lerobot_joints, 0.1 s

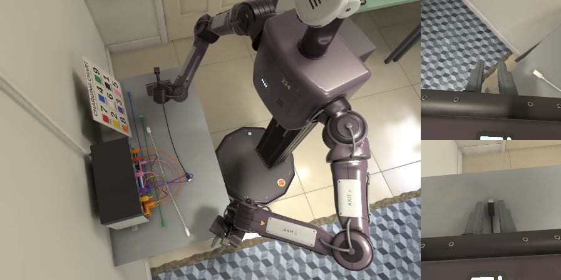R joints 11 44 -51 83 64 -103 78, 375 -461 33, -17 -69 -70, -97 23 1, 21. L joints 74 63 -106 111 -49 -52 155, 492 317 119, 51 29 -81, 48 -88 -1, 21. Torso joints 812. Base. Camera 566 312 1255, -21 -30 -93, -88 48 4
{"right_j1.pos": 11.4, "right_j2.pos": 43.9, "right_j3.pos": -51.5, "right_j4.pos": 82.8, "right_j5.pos": 63.7, "right_j6.pos": -103.4, "right_j7.pos": 78.4, "right_grip.pos": 19, "left_j1.pos": 74.1, "left_j2.pos": 62.5, "left_j3.pos": -105.9, "left_j4.pos": 111.1, "left_j5.pos": -49.3, "left_j6.pos": -51.5, "left_j7.pos": 155.5, "left_grip.pos": 19, "t1.pos": 811.8, "forward.pos": 0.0, "left.pos": 0.0, "turn_left.pos": 0.0}

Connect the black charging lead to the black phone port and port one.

{"right_j1.pos": 14.5, "right_j2.pos": 42.6, "right_j3.pos": -56.6, "right_j4.pos": 78.4, "right_j5.pos": 61.9, "right_j6.pos": -103.8, "right_j7.pos": 82.9, "right_grip.pos": 19, "left_j1.pos": 74.1, "left_j2.pos": 62.6, "left_j3.pos": -106.0, "left_j4.pos": 111.2, "left_j5.pos": -49.3, "left_j6.pos": -51.5, "left_j7.pos": 155.5, "left_grip.pos": 19, "t1.pos": 811.8, "forward.pos": 0.2, "left.pos": 0.0, "turn_left.pos": 0.0}
